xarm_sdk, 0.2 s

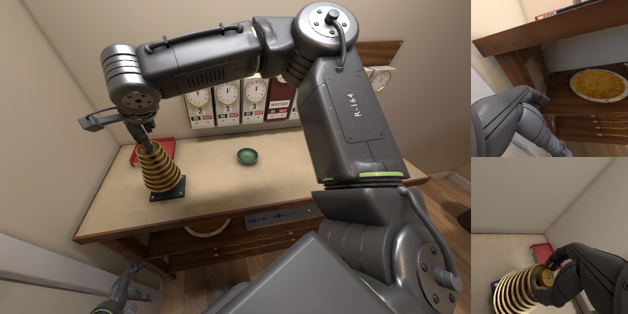R 508 -23 1053, 0 0 -100, 98 18 0, 43, tips 13 12 104, 19 68 105, 5 66 105, -9 35 50, -19 34 45. L 335 140 705, 1 -43 -90, -100 -5 1, 81, tips 13 10 103, 18 -89 104, 3 -89 105, -11 -90 102, -24 -88 86. Base. Head -33 44. Camera 120 -44 1312, 60 -40 -70, -55 -83 0
right.set_servo_cartesian([507.6, -22.7, 1053.1, 179.8, 0.0, 100.3])
right.set_gripper_position(453)
right.move_thumb(12.7, 11.5, 104.1)
right.move_index(19.4, 67.9, 105.2)
right.move_middle(5.0, 66.2, 104.6)
right.move_ring(-8.7, 34.6, 50.4)
right.move_little(-18.6, 34.4, 45.3)
left.set_servo_cartesian([335.4, 140.2, 705.1, 179.1, -25.5, -86.5])
left.set_gripper_position(850)
left.move_thumb(12.6, 10.3, 103.3)
left.move_index(17.7, -89.0, 104.3)
left.move_middle(3.4, -89.5, 105.3)
left.move_ring(-10.6, -90.1, 102.1)
left.move_little(-23.7, -87.9, 85.7)
base.move(0.0, 0.0, 0.0)
head.move(-33.5, 44.3)

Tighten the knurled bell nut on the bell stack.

right.set_servo_cartesian([507.9, -23.3, 1052.4, 179.9, 0.0, 121.0])
right.set_gripper_position(429)
right.move_thumb(12.6, 12.2, 104.7)
right.move_index(19.4, 66.3, 105.2)
right.move_middle(5.5, 66.3, 105.0)
right.move_ring(-8.7, 33.9, 54.6)
right.move_little(-17.6, 32.7, 48.8)
left.set_servo_cartesian([335.5, 139.9, 705.2, 179.1, -25.4, -86.5])
base.move(0.0, -0.1, 0.0)
